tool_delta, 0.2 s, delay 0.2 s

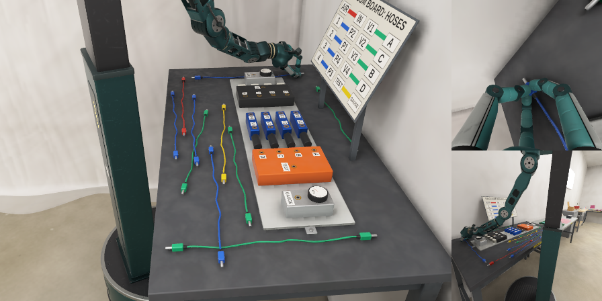R 289 629 1563, 67 69 27, -64 72 -26, 2, tips 0 -1 145, 12 7 151, -11 7 150. Base. Camera 647, 0 54 84, 100 0 0

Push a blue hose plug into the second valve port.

R508492493500502503528t500514491i463479465m536480467 B500500500
